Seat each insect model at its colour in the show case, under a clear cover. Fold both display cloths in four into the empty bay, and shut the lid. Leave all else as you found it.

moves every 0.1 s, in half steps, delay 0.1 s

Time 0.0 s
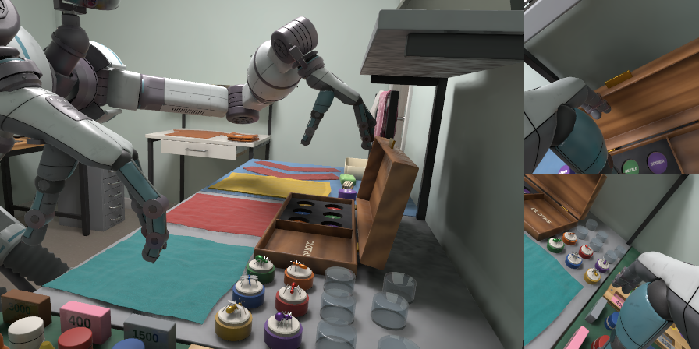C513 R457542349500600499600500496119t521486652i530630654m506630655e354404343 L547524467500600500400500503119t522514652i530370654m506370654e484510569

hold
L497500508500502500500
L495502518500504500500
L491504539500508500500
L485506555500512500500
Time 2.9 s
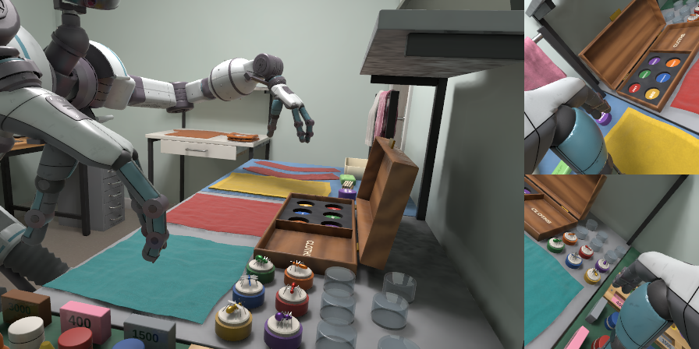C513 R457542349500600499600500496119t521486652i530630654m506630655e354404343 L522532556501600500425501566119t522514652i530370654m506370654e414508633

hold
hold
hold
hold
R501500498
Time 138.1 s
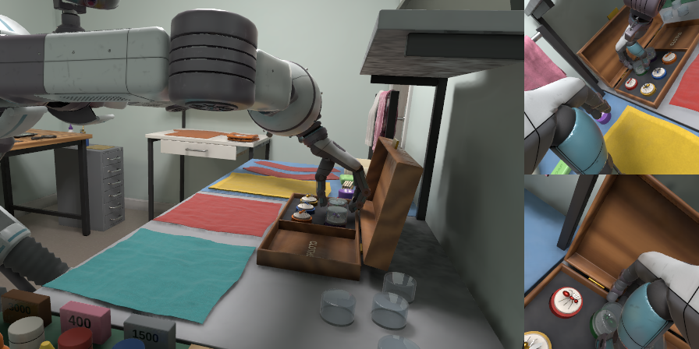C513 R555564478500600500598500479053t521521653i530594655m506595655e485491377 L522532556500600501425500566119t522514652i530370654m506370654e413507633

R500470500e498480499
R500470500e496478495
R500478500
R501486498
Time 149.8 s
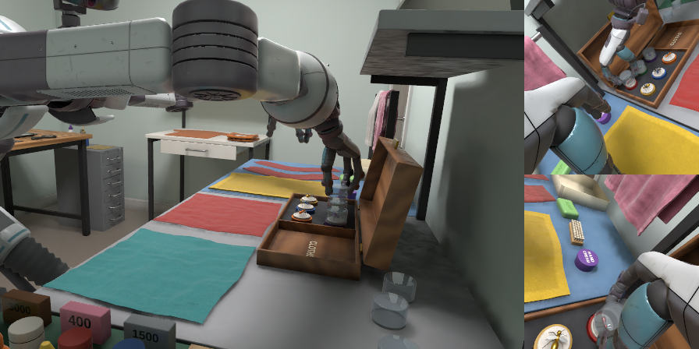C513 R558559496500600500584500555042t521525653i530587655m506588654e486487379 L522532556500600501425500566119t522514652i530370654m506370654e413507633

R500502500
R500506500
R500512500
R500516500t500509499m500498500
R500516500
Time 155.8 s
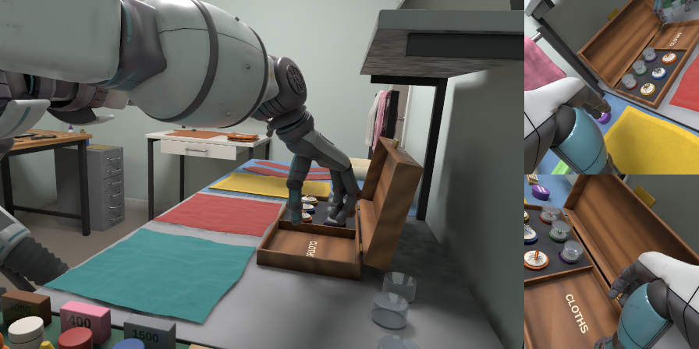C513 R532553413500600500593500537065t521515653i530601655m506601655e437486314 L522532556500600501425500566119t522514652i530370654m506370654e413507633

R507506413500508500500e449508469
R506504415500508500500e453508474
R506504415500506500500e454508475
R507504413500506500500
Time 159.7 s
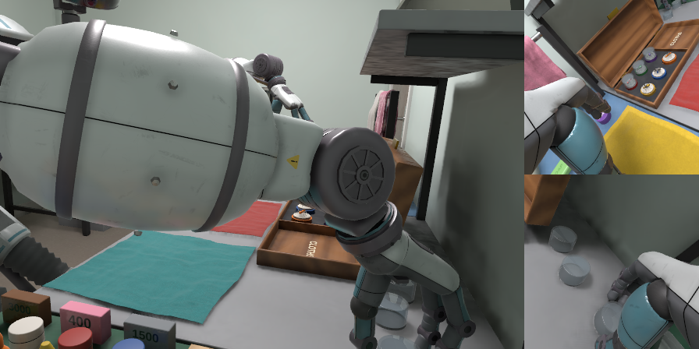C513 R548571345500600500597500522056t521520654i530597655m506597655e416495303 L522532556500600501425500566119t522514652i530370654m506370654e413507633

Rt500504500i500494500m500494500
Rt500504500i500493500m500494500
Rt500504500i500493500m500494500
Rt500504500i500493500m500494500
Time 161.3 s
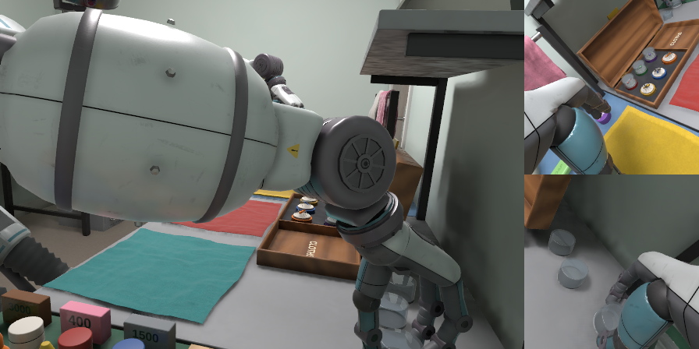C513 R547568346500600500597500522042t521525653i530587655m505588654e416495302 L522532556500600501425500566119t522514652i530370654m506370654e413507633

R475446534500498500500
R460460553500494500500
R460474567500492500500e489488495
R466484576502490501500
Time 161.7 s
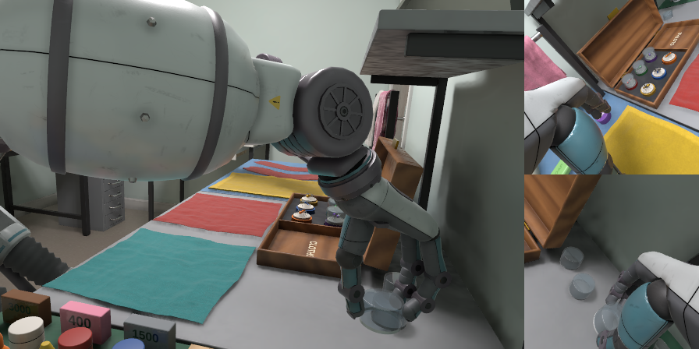C513 R542558353501600500597500525042t521525653i530587655m505588654e413493301 L522532556500600501425500566119t522514652i530370654m506370654e413507633

R474488583502488501500
R474490583501488503500
R472490582499488502500
R471490579500490500500e517490507
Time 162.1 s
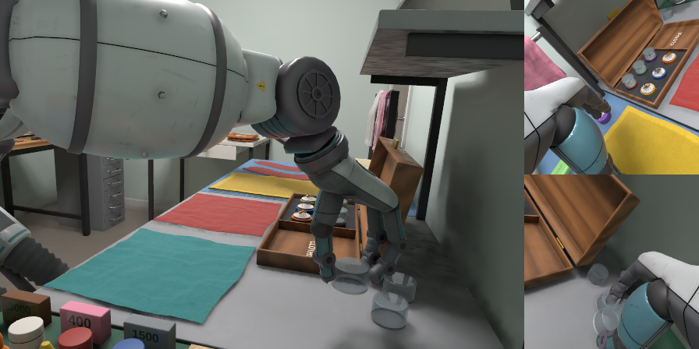C513 R536555369500600500595500532042t521525653i530587655m505588654e413492302 L522532556500600501425500566119t522514652i530370654m506370654e413508633

R473490581502490501500e517486507
R475488582502490501500
R483494584502490501500
R494498585500490500500
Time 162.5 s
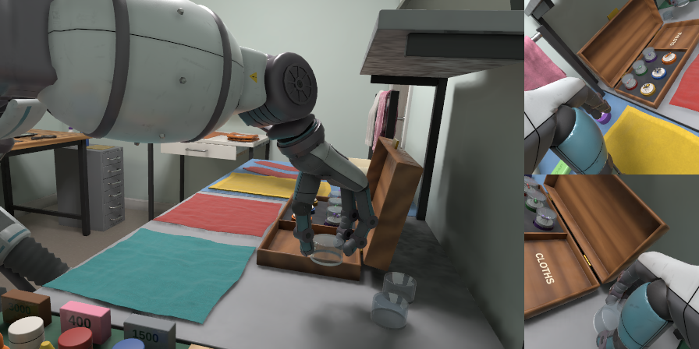C513 R530553386500600500592500538042t521525653i530587655m505588654e417490303 L522532556500600501425500566119t522514652i530370654m506370654e413507633

R500500587500488500500e552488523
R503500586502490501500e553486528
R500500587502490501500e553486528
R500500587500490500500e555488529
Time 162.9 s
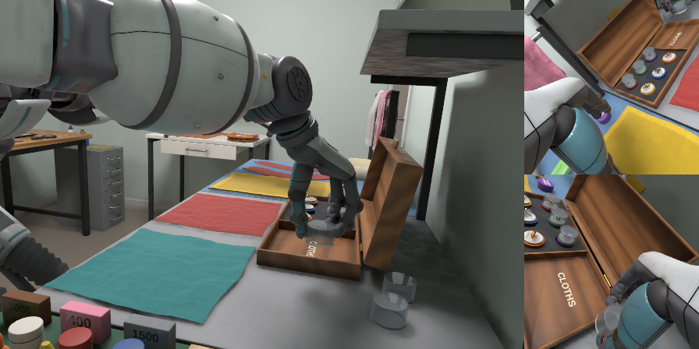C513 R530553403500600500589500545040t522525654i530585655m505588655e426488308 L522532556500600501425500566119t522514652i530370654m506370654e413507633

R500500587500490500500
R501500585501490498500
R500500587501490498500t499509498i500496499
R500500587500490500500e554490538
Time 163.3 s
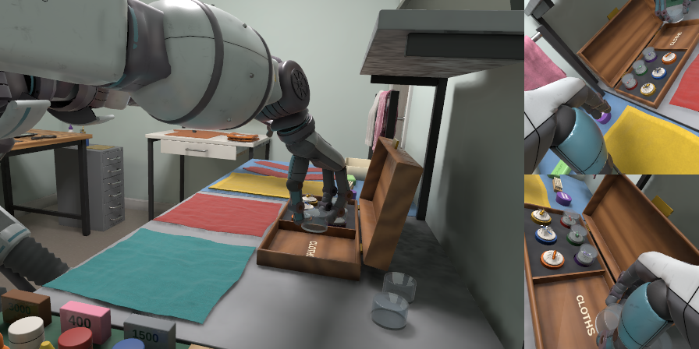C513 R530553420500600500586500551040t522525654i530585655m505588655e438486315 L522532556500600501425500566119t522514652i530370654m506370654e413507633

R500500587500490500500e557486545
R501500585500490500500e554486545
R501500585501492498500e553492547
R501500585503492499500e552492549
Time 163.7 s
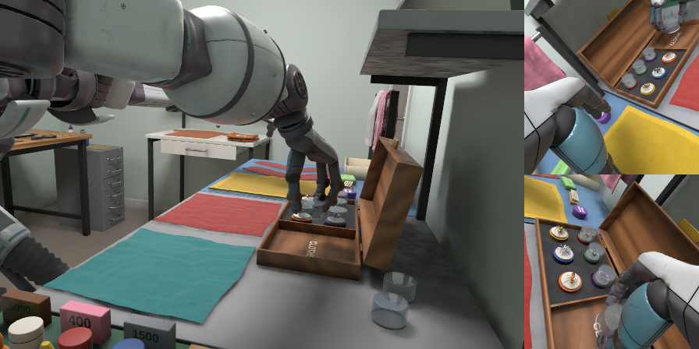C513 R531553438500600499582500557040t521525653i530585655m505588655e449484323 L522532556500600501425500566119t522514652i530370654m506370654e413507633

R499502585502492501500
R500504584500494500500
R501512578500496500500
R502522566501496498500
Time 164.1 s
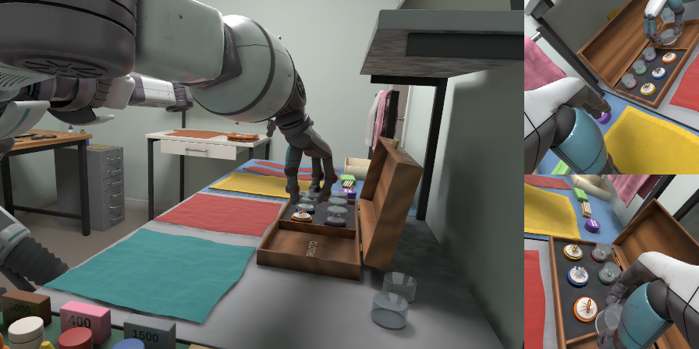C513 R531554455500600500580500560040t521526653i530585655m505588655e460483334 L522532556500600501425500566119t522514652i530370654m506370654e413507633

R501528546e528506533
R498526528e519506525
R499516512e510506514
hold
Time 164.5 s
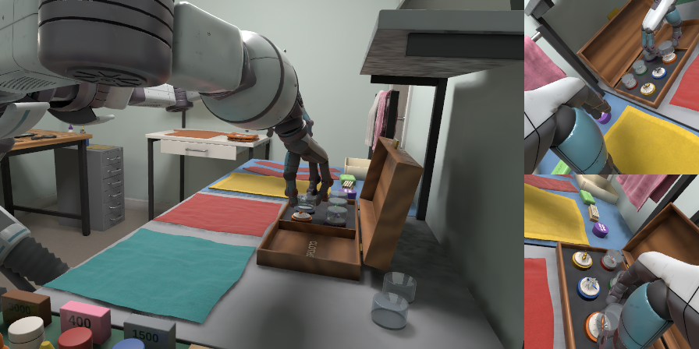C513 R531559463500600500579500562040t521526653i530585655m505588655e466484341 L522532556500600501425500567119t522514652i530370654m506370654e413507633

hold
hold
R500500500
hold
hold
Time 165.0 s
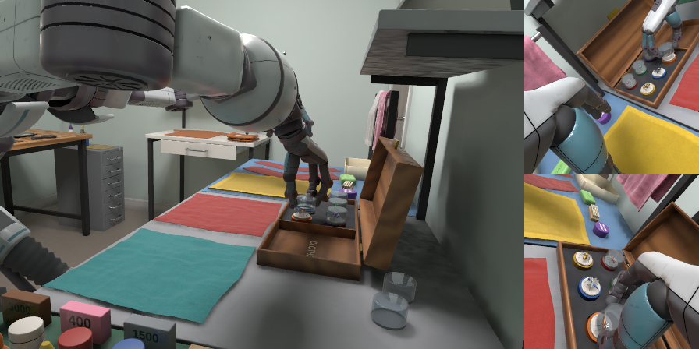C513 R531559464500600500579500562040t521526653i530585655m505588655e466485342 L522532556500600501425500566119t522514652i530370654m506370654e413507633

R497502505
R496506509
R497514508
R501516503
R500514500
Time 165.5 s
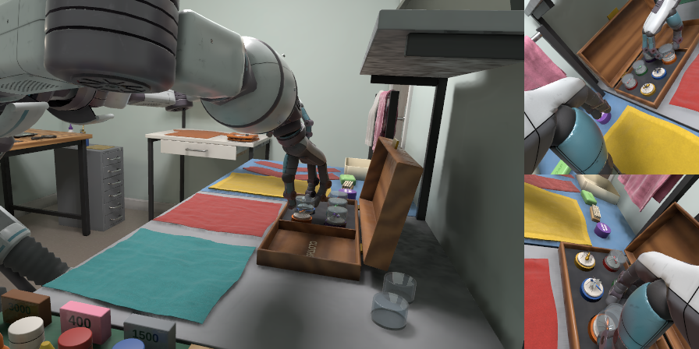C513 R530561465500600500579500562040t521526653i530585655m505588655e467486343 L522532556500600501425500566119t522514652i530370654m506370654e413507633

Rt500508499m501495498
hold
hold
R500504500
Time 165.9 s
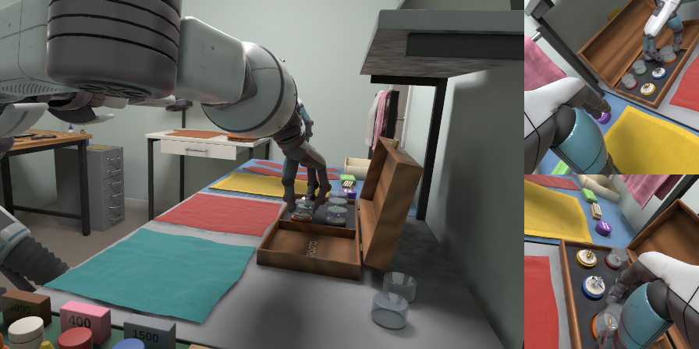C513 R530562465500600500579499562040t521525653i530585654m506588654e467487343 L522532556500600501425500566119t522514652i530370654m506370654e413507633

R500508500
R500510500
R500508500
R501508498
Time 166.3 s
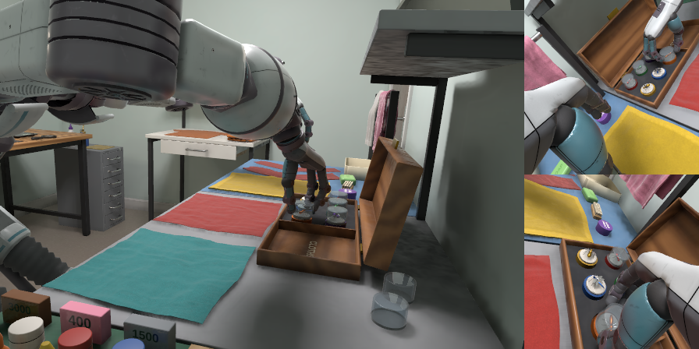C513 R530563465500600500579500562040t521525653i530585654m506588654e467488343 L522532556500600501425500566119t522514652i530370654m506370654e413507633

hold
hold
R500502500
hold
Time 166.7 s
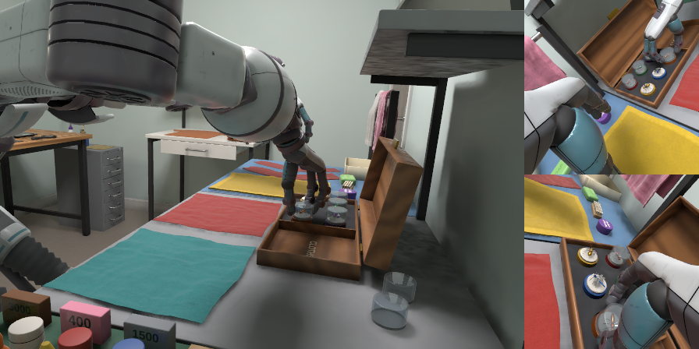C513 R530564465500600500579499562040t521525653i530585654m506588654e467488343 L522532556500600501425500566119t522514652i530370654m506370654e413507633

hold
Rt500507499i500498499m500497499
Rt500502500i500499500m500499500
Rt500499500i500501500m500501500
hold
Rt500499500i500501500m500501500
Rt500499500i500501500m500501500
Rt500497500i500503500m500503500
Rt500496500i500507500m500505500
Rt500497500i500507500
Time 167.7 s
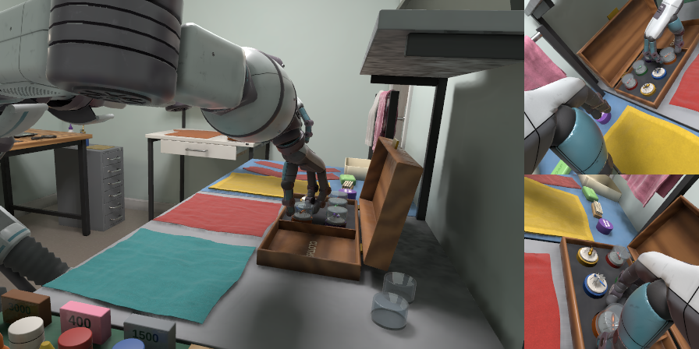C513 R530565465500600500579500562046t521522653i530587654m506590654e467488343 L522532556500600501425500566119t522514652i530370654m506370654e413507633

Rt501500500
Rt500501500i500502500
hold
Rt500501500
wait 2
R500492500
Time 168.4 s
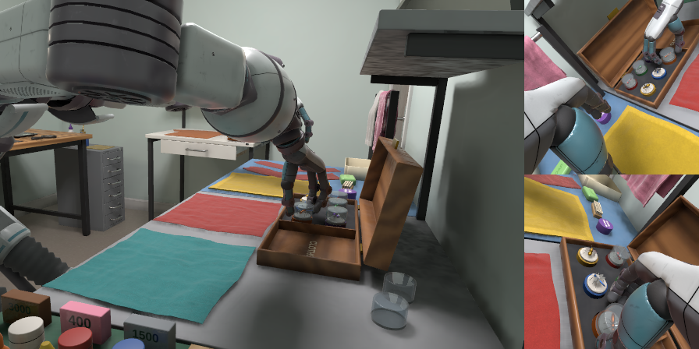C513 R530565465500600500579499562053t521521653i530594654m506594654e467488343 L522532556500600501425500566119t522514652i530370654m506370654e413507633

R500484500
R500472500
R500468500
R500470500e499478504
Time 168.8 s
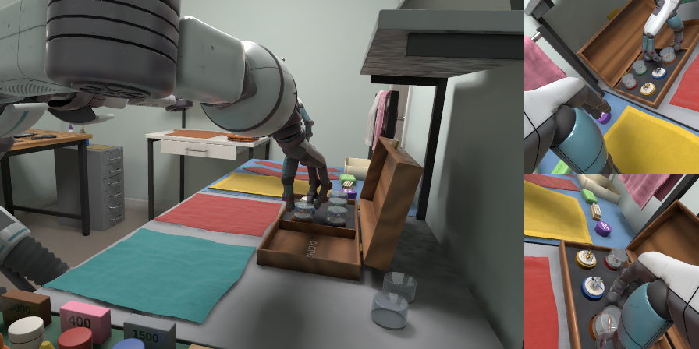C513 R530561465501600500579499562053t521521653i530594654m506594654e467487342 L522532556500600501425500566119t522514652i530370654m506370654e413507633

R500480500499500502500
R500488500
hold
hold
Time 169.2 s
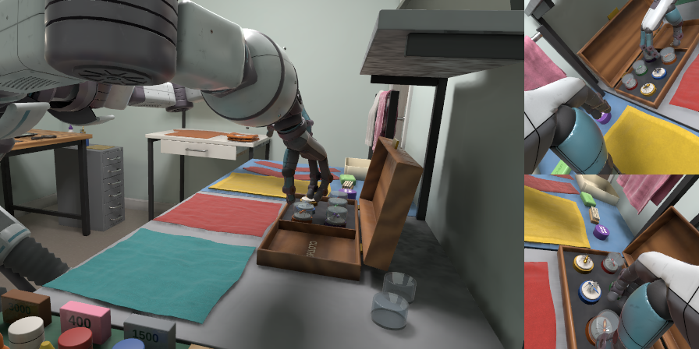C513 R530557465500600500579500562053t521521653i530594654m506594654e467484343 L522532556500600501425500566119t522514652i530370654m506370654e413507633

hold
R501496488500502500500t500497500i500504500m500504500
R500490474500506500500t500494500i500507500m500507500
R502482453500510500500t500494500
R499482440500512500500
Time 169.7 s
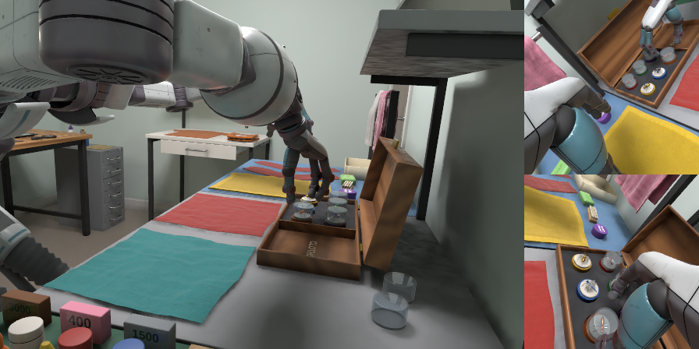C513 R530556462500600500580500560059t521519653i530598654m506598654e466484341 L522532556500600501425500566119t522514652i530370654m506370654e413507633

R501488426500516500500e459496454
R501496419500518500500e454498450
R502500417500520500500e453498452
R502498417500520500500e452500454
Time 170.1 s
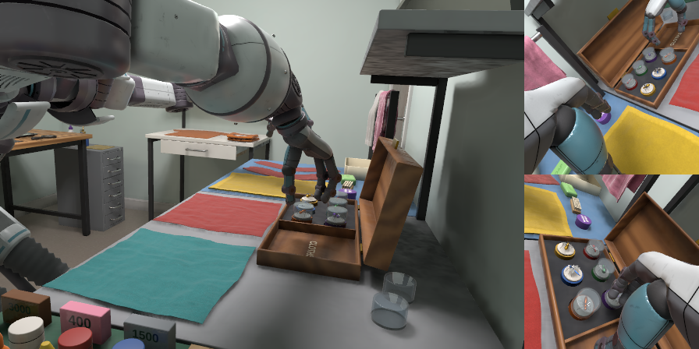C513 R530554449500600500586500552065t521515653i530601654m506601654e458483332 L522532556500600501425500567119t522514652i530370654m506370654e413508633

R502500417500520500500e452502456
R502500417499520502500
R502500417499520502500
R502500417498520499500
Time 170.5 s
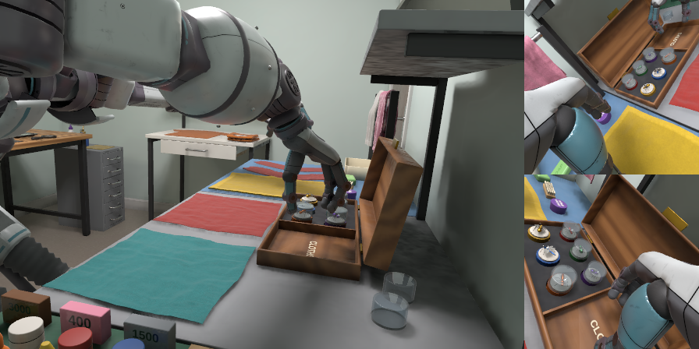C513 R531553432500600501592500539065t521515653i530601654m506601654e448484323 L522532556500600501425500566119t522514652i530370654m506370654e413507633

R505502417498520499500e455504463
R506502418500520500500e456502469
R512502420499520502500e460502474
R515506419499520502500e463508476
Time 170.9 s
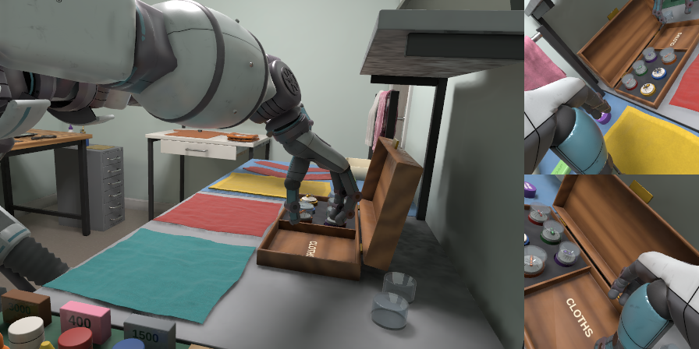C513 R532553415500600501597500526065t521515653i530601654m506601654e438485315 L522532556500600501425500566119t522514652i530370654m506370654e413507633

R518508418498522499500e467508478
R517508420498522499500e467508481
R517508420500522500500e469508482
R520506420500520500500e472508484
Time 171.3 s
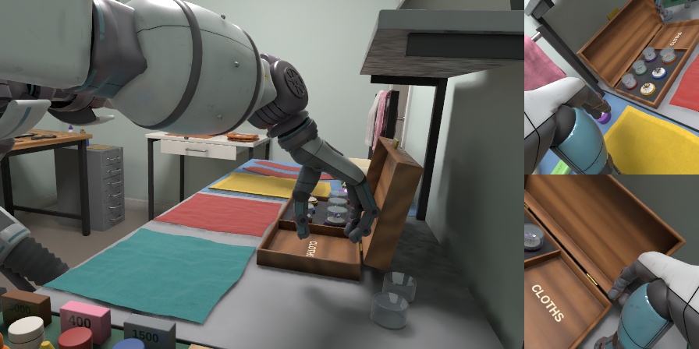C513 R535555399500600500599500512065t521515653i530601654m506601654e431487310 L522532556500600501425500567119t522514652i530370654m506370654e413507633

R518510418499520502500e472506484
R519508421497520501500
R529508431498518499500
R543512442498516499500
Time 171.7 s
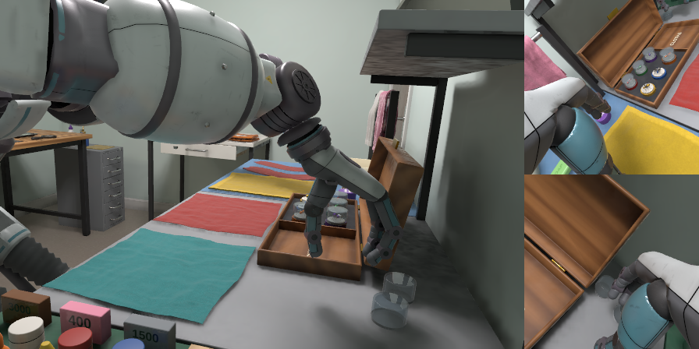C513 R539556383500600500600500497065t521515653i530601654m506601654e426488307 L522532556500600501425500566119t522514652i530370654m506370654e413507633

R556516458500510500500
R563516470500508500500e534500518
R554514480e529494517
R538508487e523498513 Le500500500
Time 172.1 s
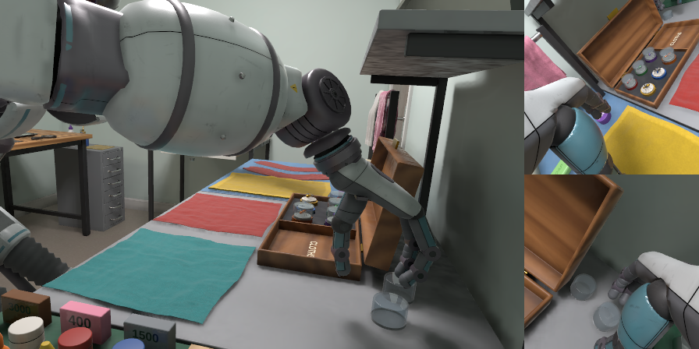C513 R549559373499600501599501489065t521515653i530601654m506601654e429490309 L522532556500600501425500566119t522514652i530370654m506370654e413507633

R519502493499502497500
R503508495498502499500
R503494499
hold
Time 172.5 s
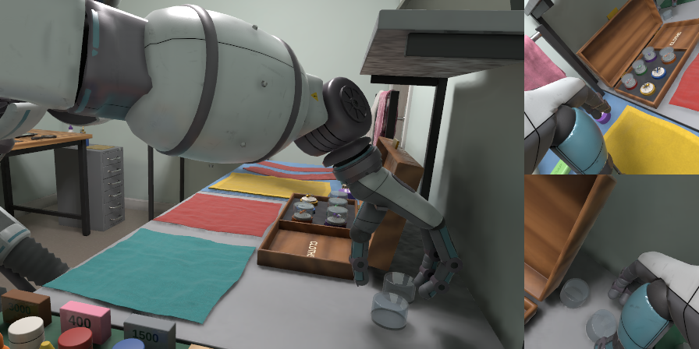C513 R554560371500600500599500487066t521515653i530601654m506601654e432490311 L522532556500600501425500567119t522514652i530370654m506370654e413507633

hold
hold
R500504500
R500510500
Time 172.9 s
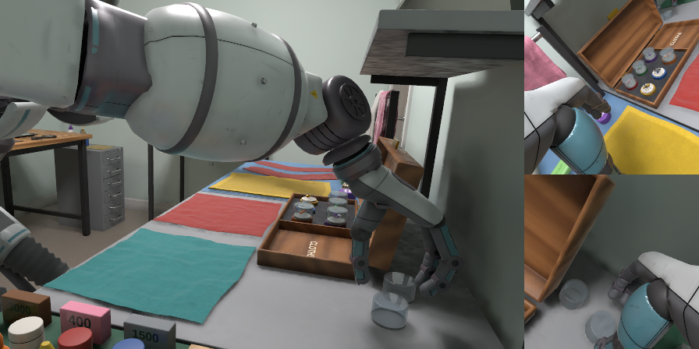C513 R554560371500600500599500487066t521515653i530601654m506601654e432489311 L522532556500600501425500566119t522514652i530370654m506370654e413507633

R501518498
R501524498
R501526498
R500528500
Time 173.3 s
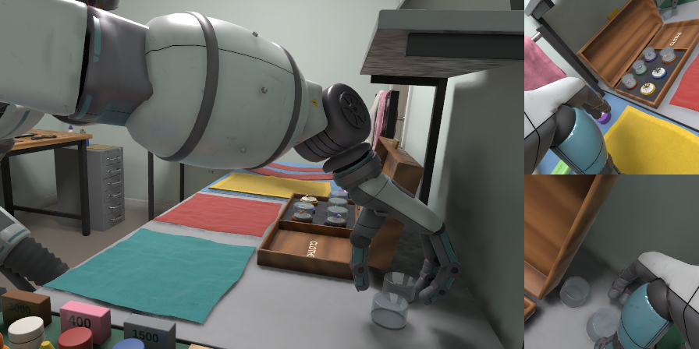C513 R554563371500600500599500487066t521515653i530601654m506601654e432491311 L522532556500600501425500566119t522514652i530370654m506370654e413507633

R500528500
R500526500
R500520500
R500516500e503498502
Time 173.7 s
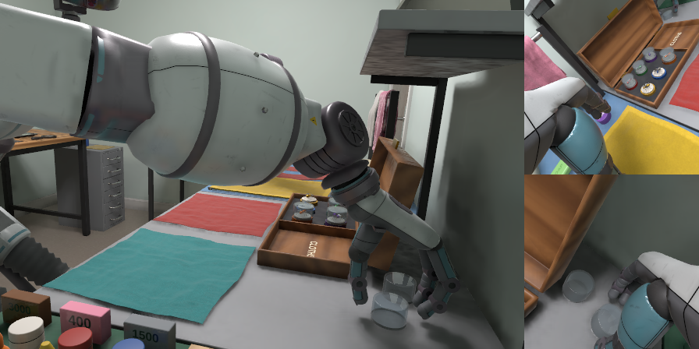C513 R554569371500600500599500487066t521515653i530601654m506601654e433493311 L522532556500600501425500566119t522514652i530370654m506370654e413507633

hold
hold
hold
hold
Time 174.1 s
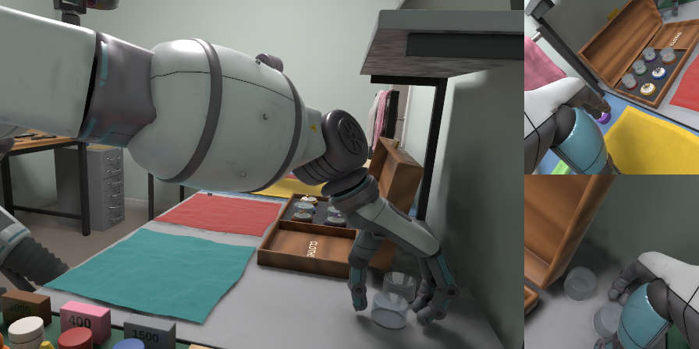C513 R554571371500600500599500487066t521515653i530601654m506601654e433493311 L522532556500600501425500566119t522514652i530370654m506370654e413507633

Rt500504500i500498500m500499500
Rt500507500i500495500m500495500
Ri500495500
Rt500504500i500495500m500495500
Rt500503500i500495500m500495500
Rt500503500i500495500m500495500
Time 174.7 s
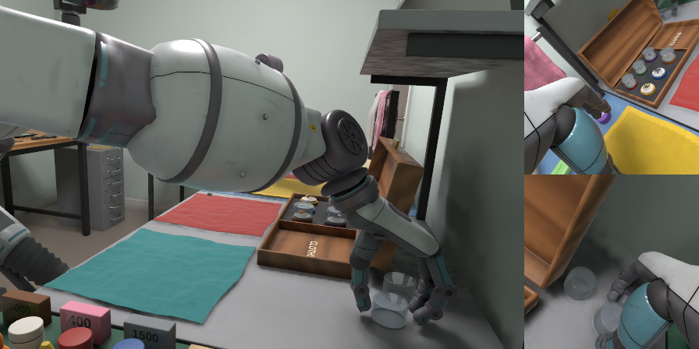C513 R554571371500600500599500487054t521521653i530596654m506596654e433493311 L522532556500600501425500566119t522514652i530370654m506370654e413507633

Rt500504500i500495500m500496500
Rt500504500i500496500m500496500
Rt500504500i500496500m500496500
Rt500499500i500501500m500496500
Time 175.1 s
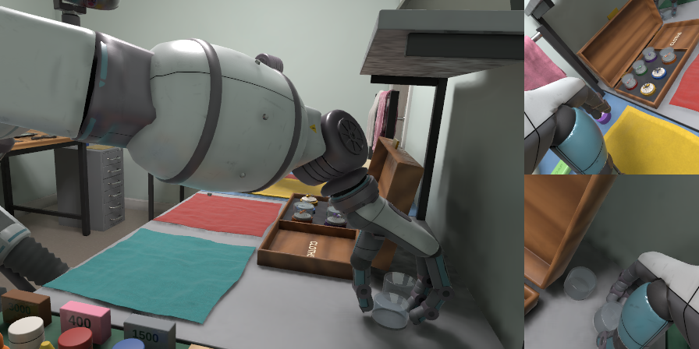C513 R554571371500600500599500487045t521525653i530590654m506591654e433493311 L522532556500600501425500566119t522514652i530370654m506370654e413507633

Rt500503499i500499500m500501500
Rt500507499i500497500m500500499
Rt501510498i500495499m500499499
Rt501508499
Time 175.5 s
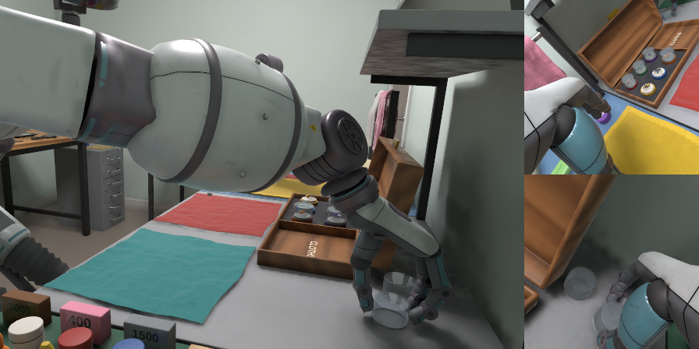C513 R554571371500600500599500487043t521526653i530589655m506590654e433493311 L522532556500600501425500566119t522514652i530370654m506370654e413507633

Ri500494499m500496500
hold
hold
Rt500508499m500498499
R500494500
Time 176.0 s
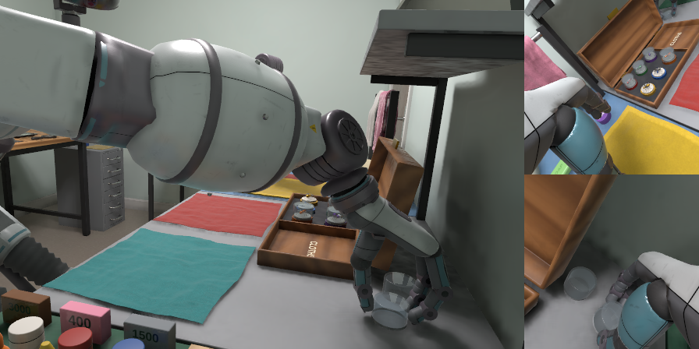C513 R554571371500600500599500487042t522526653i530589655m506589655e433493311 L522532556500600501425500566119t522514652i530370654m506370654e413507633

R500482500
R496464502
R491448503500498500500
R473446508
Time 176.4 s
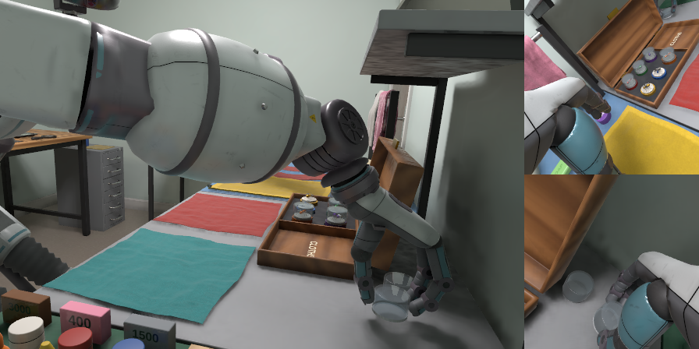C513 R554566371500600500599500488042t521526653i530589655m506590654e433492311 L522532556500600501425500566119t522514652i530370654m506370654e413507633

R448456513500494500500
R433472525500490500500e457490479 Le500502500
R434478538502486501500e466488482
R441480552501484503500
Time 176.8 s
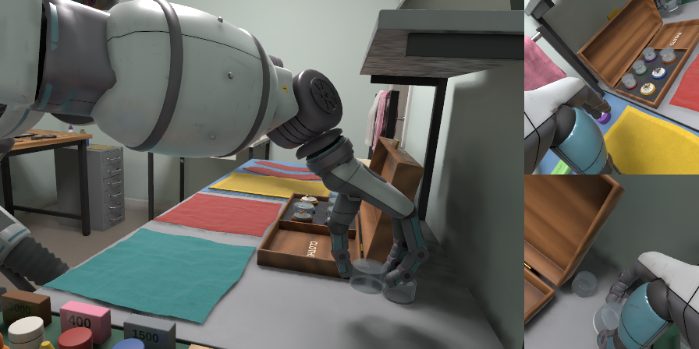C513 R543558375501600500600499492042t521527653i530588655m506590654e426490307 L522532556500600501425500567119t522514652i530370654m506370654e413507633

R448484561501482503500
R451484566500480500500
R451486566500480500500
R461486570502480501500
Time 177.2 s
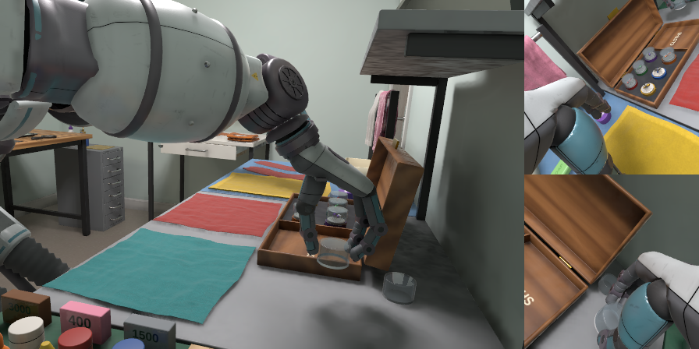C513 R533555387501600500600499505041t521527653i530588655m506590654e423489306 L522532556500600501425500566119t522514652i530370654m506370654e413508633

R476492576501480503500e528484516
R495496580501482503500
R502496583500482500500
R505500583502482501500
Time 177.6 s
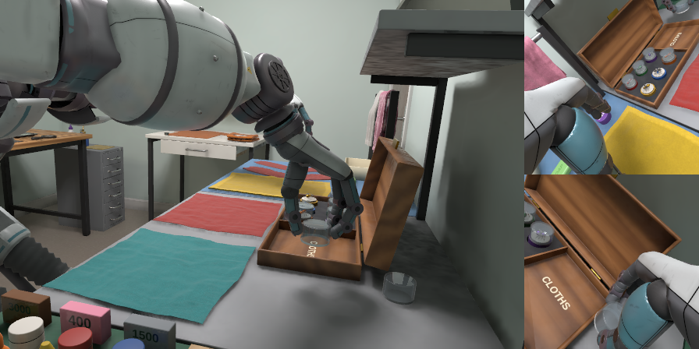C513 R529553402500600500598500518041t521527653i530588655m506590654e427487308 L522532556500600501425500566119t522514652i530370654m506370654e413507633

R507498584502482501500e552488534
R508498582502482501500e557488538
R507498584500482500500e554488538
R507498584500482500500e554492538
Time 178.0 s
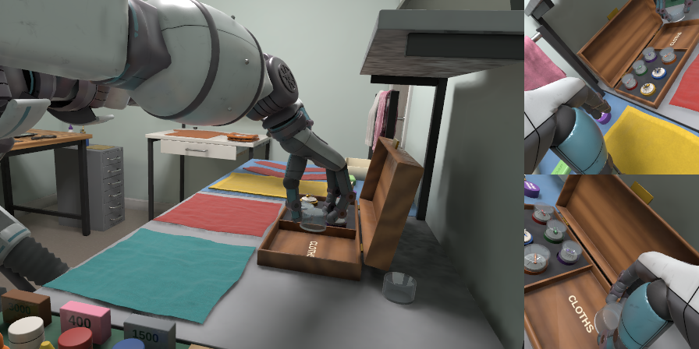C513 R530553419500600500595500530041t521527653i530588655m506590654e438485315 L522532556500600501425500566119t522514652i530370654m506370654e413507633

R507498584501482498500e553492543
R508498582501482498500e551492543
R506500581500482500500e553494547
R505498583500482500500e552492549
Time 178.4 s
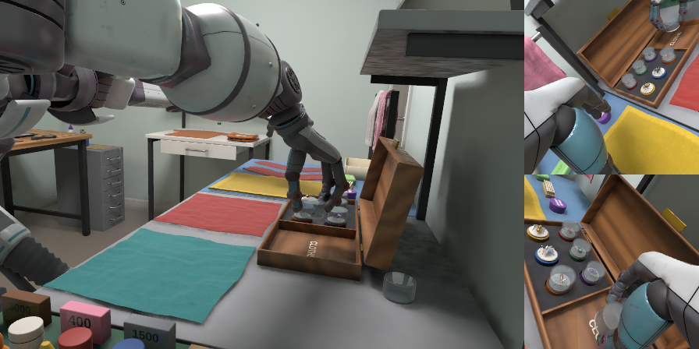C513 R531552435500600500591500542041t521527653i530588655m506590654e449483324 L522532556500600501425499566119t522514652i530370654m506370654e413508633

R505498583502482501500e549494549
R507498584503484499500e548494551
R508496582501484498500
R507498584501484498500
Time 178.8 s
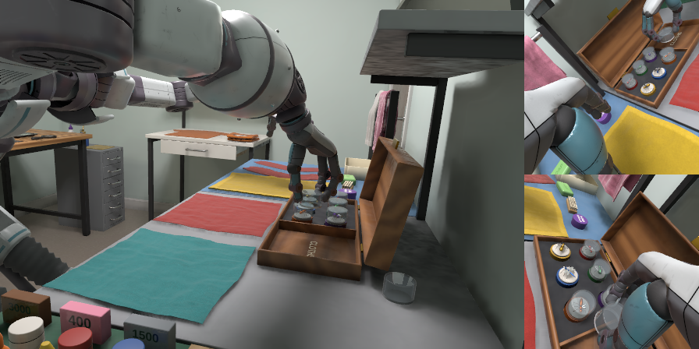C513 R532552452500600500585500553041t521527653i530588655m506590654e459481334 L522532556500600501425499566119t522514652i530370654m506370654e413507633

R507498584500486500500
R505502583500488500500e546498561
R505502583500488500500e543498562
R507510577501490498500e537502556
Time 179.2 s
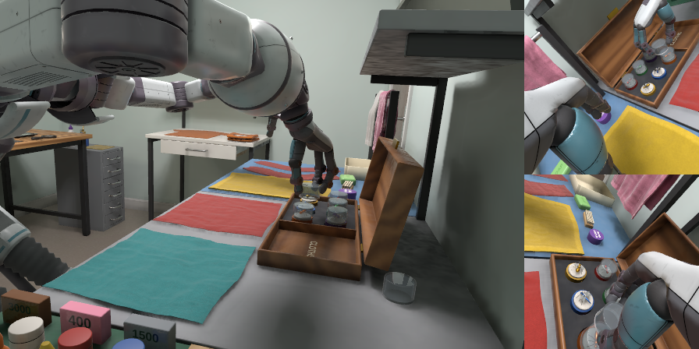C513 R534552469500600499579501561041t521527653i530588655m506590654e469481346 L522532556500600501425499566119t522514652i530370654m506370654e413508633

R505524565501494498500e533512551
R503534545e525516538
R502536530500498500500e518522527
R502524516e510516514
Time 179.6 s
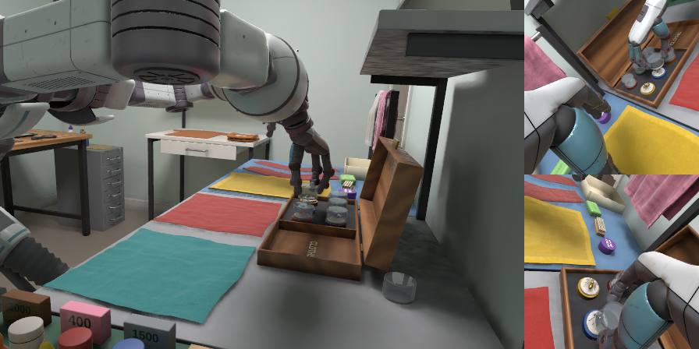C513 R535557481500600499577500564041t521527653i530588655m506590654e476483356 L522532556500600501425500566119t522514652i530370654m506370654e413508633

Re504510505
R500502500
hold
hold
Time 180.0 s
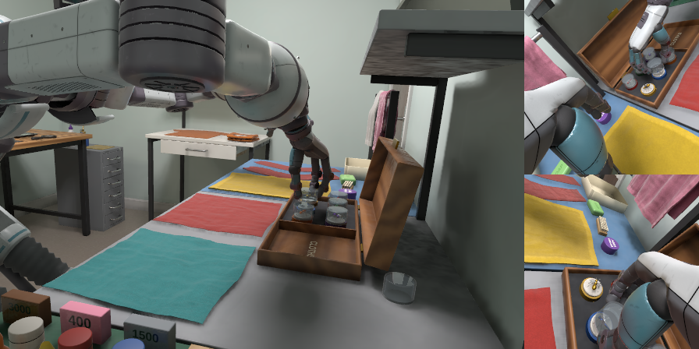C513 R535559482500600499577500564041t521527653i530588655m506590654e477485358 L522532556500600501425500566119t522514652i530370654m506370654e413507633

hold
R500502500
R499506502
R499512502
R499518502
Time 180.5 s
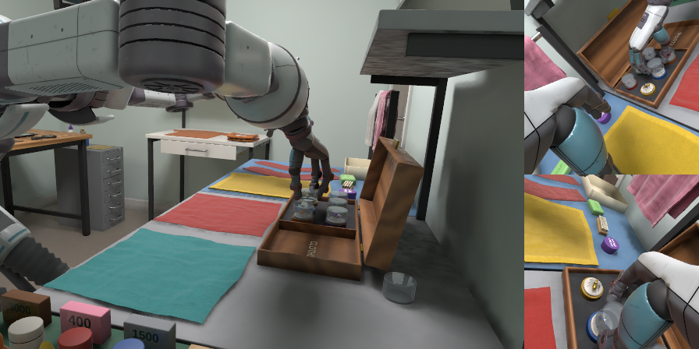C513 R535560482500600500577500564041t521527653i530588655m506590654e477485358 L522532556500600501425500566119t522514652i530370654m506370654e413507633

R500518500e502506501
R500514500e499502497
R500510500e500500500
R500508500
